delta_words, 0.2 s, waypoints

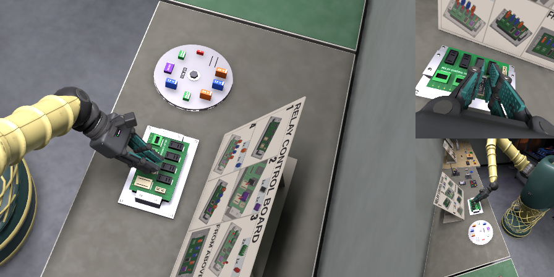R -30 1227 623, 73 65 -20, -27 0 -96, 13. Camera 1296, 7 87 49, 100 -8 0

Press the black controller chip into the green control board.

R down 9 near 1 tipaway 0 close 13
